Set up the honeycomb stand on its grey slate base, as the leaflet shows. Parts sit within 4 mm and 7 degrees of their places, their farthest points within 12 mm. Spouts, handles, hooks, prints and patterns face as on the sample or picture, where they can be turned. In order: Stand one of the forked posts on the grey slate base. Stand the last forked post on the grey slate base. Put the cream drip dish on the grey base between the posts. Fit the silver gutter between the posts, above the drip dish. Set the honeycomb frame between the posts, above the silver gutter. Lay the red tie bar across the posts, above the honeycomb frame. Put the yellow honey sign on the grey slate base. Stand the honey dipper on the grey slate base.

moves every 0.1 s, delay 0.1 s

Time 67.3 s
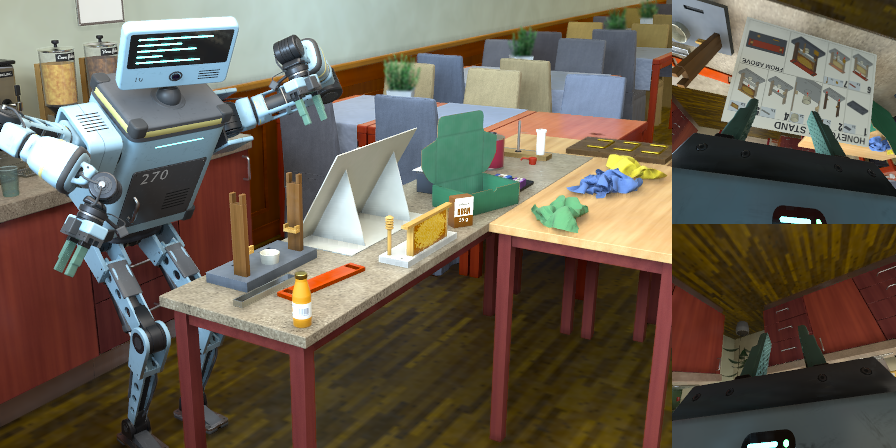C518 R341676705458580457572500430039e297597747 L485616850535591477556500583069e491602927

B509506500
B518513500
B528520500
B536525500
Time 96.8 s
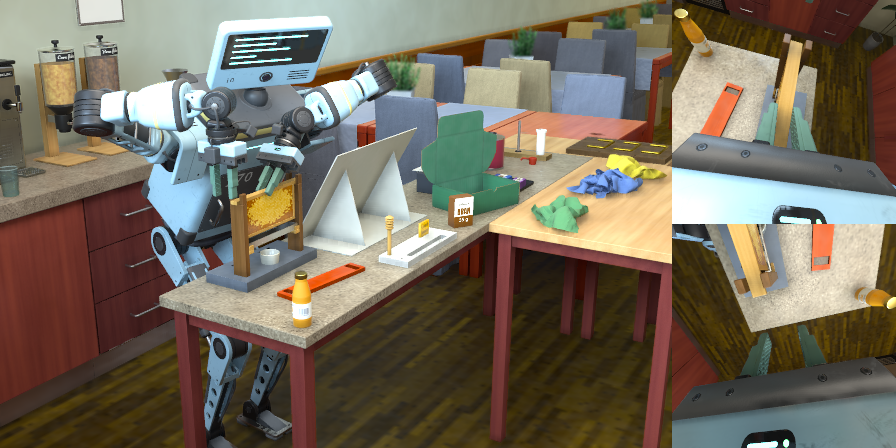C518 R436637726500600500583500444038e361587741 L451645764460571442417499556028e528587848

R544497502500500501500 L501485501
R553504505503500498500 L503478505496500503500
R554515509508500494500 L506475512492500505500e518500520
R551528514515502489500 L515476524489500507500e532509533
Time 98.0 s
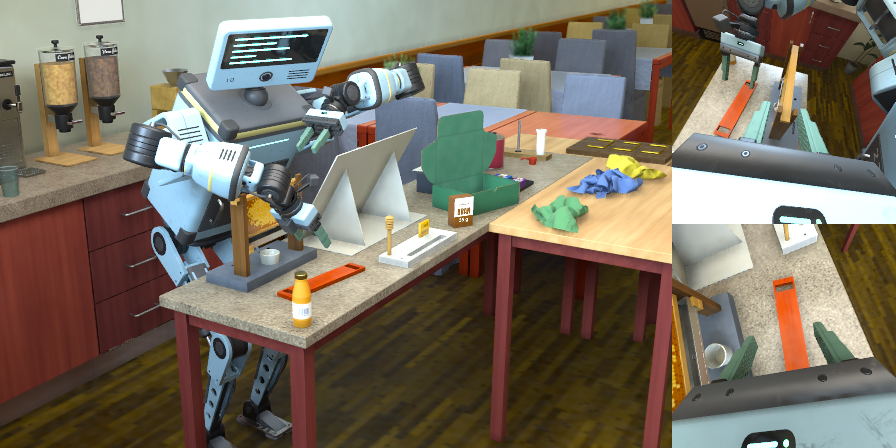C518 R488677743542576549575501434078e392612727 L483623801454556431417500556038e554598905

R504524502503502497500 L543490549512501493500e497511549
R500511500 L542491550514501492500e495510539
R499504500 L541491550516501490500e495508528
L539492549519501488500e496502516
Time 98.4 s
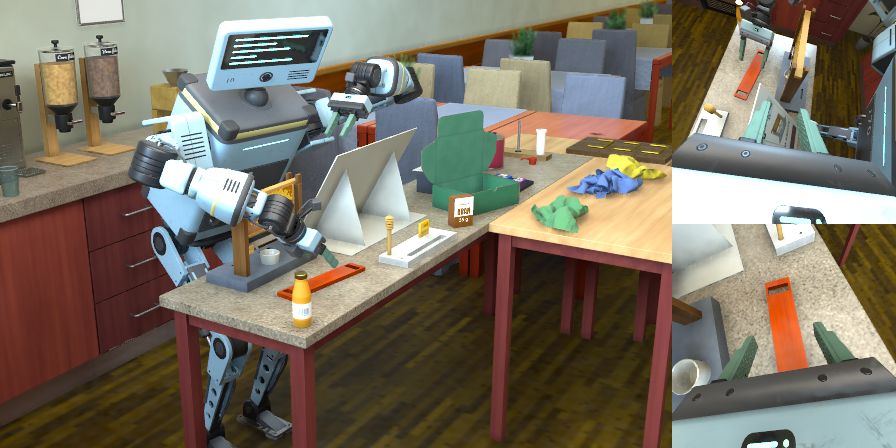C518 R490685745547572551573500432078e393617727 L504619825463574444417500556038e553604923

L533492544520502487500e498497504
L522494530517501489500e501496494
L510497516512501493500e503498488
L503499506
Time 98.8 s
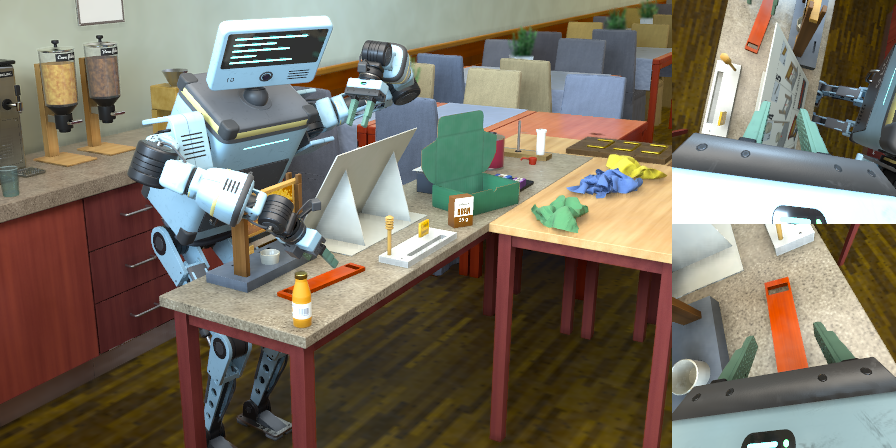C518 R490685745547572551573500432078e393617727 L514617838475589462417500556038e553603922

hold
L500500500501500499500
hold
hold
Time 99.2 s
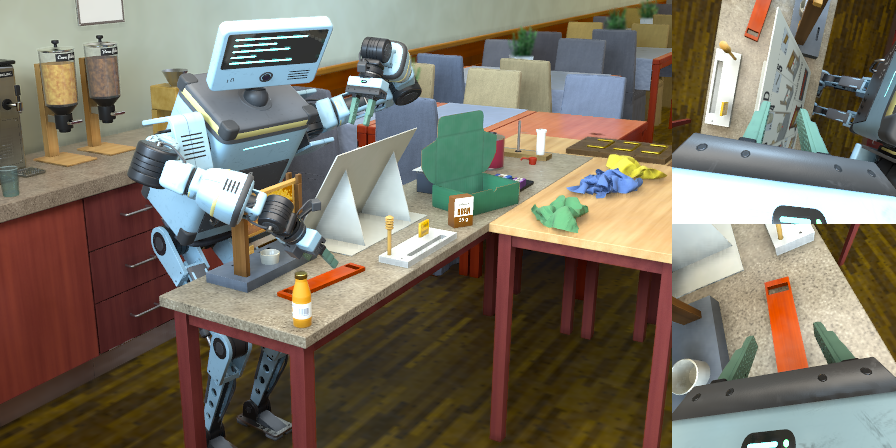C518 R490685745547572551573500432078e393617727 L515616839477591465417500556038e553603921

R500507501501499500500
R500515501
R500523501
R500525500500500499500
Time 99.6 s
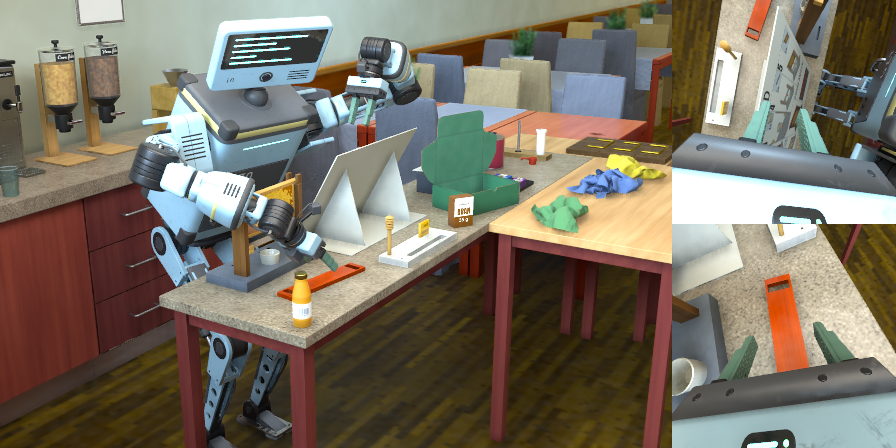C518 R490690745546572552574501433078e394620727 L515616839477591465417500556038e553603921

R500522500
R500515500500500500463
R500507501
R501502500
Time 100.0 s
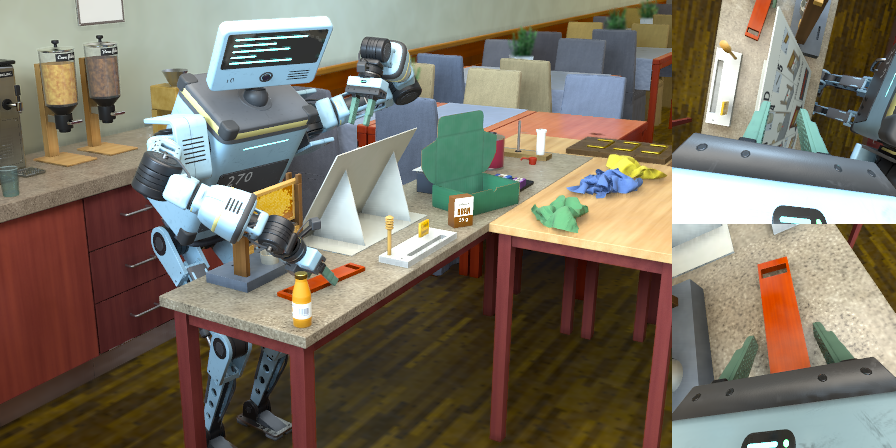C518 R490698745546572552574501433063e396624727 L515616838477591465417500556038e553603921

hold
hold
hold
R500499500
R500494500
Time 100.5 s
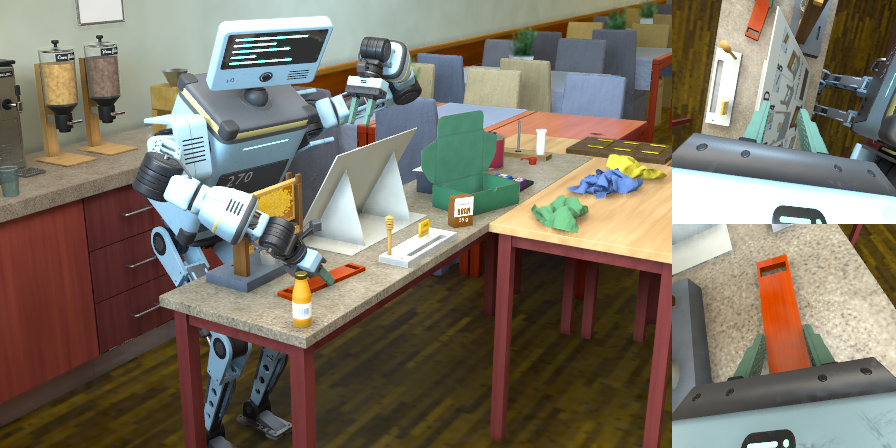C518 R490698745546572552574501433051e396624727 L515616838477591465417500556038e553603921

R500487500
R500483500
R499484500
R500490500
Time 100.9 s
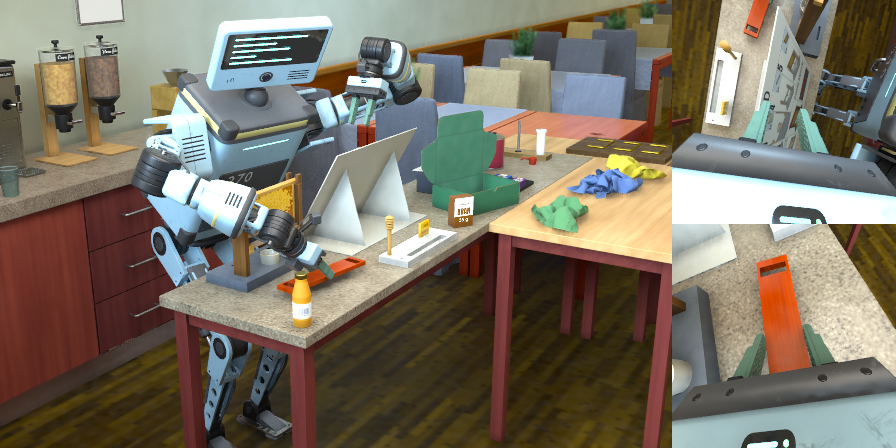C518 R490691745547572552574501433051e394620727 L515616839477591465417500556038e553603921

R500496500
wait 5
R500499500
hold
hold
hold
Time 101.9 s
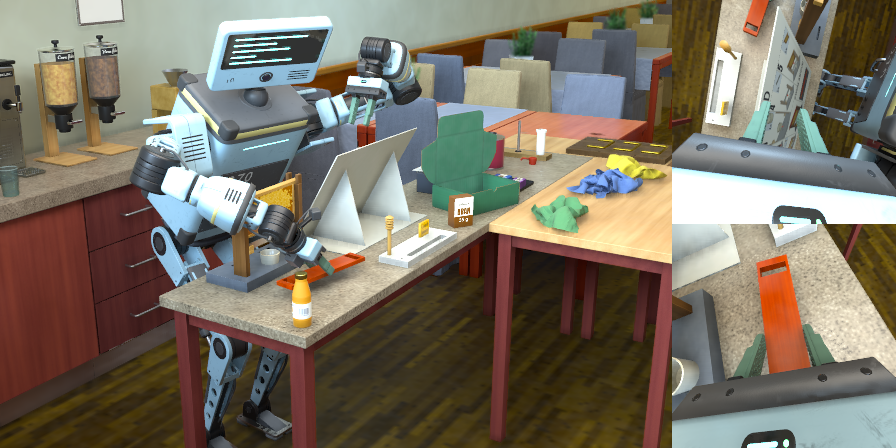C518 R490691745546572552574501433051e394620727 L515616838477591465417500556038e553603921

R500492500
R500483500
R499468499500499500500
R497455499500498500500e492480502
